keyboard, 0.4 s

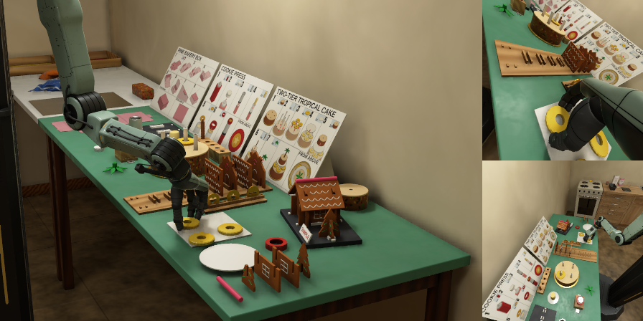R -148 830 1965, 0 100 0, 43 0 90, 60, tips 20 16 149, 31 95 150, 8 95 150, -13 49 71. Base. Camera 855, 0 32 95, 100 0 0

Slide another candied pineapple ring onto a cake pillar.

> a1 r30 w5 x15 ring 0 0 -2
